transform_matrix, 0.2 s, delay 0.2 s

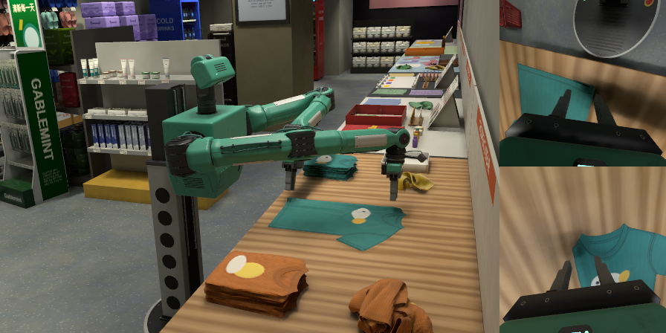R 739 63 64, 1 -17 -99, 1 -99 17, 45. L 353 66 63, 0 -32 -95, -1 95 -32, 45. Base. Camera 891 -1685 727, -35 89 -30, 93 36 -5
right matrix: 1.000 0.006 0.010 0.739 0.008 -0.986 -0.167 0.063 0.009 0.167 -0.986 0.064; gripper: 0.045
left matrix: -1.000 -0.010 -0.004 0.353 -0.008 0.947 -0.321 0.066 0.008 -0.321 -0.947 0.063; gripper: 0.045
base: 0.000 0.000 0.000

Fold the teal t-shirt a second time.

right matrix: 1.000 0.007 0.006 0.740 0.007 -0.997 -0.075 0.019 0.005 0.075 -0.997 0.085
left matrix: -1.000 -0.009 0.001 0.356 -0.009 0.988 -0.154 0.024 0.001 -0.154 -0.988 0.084
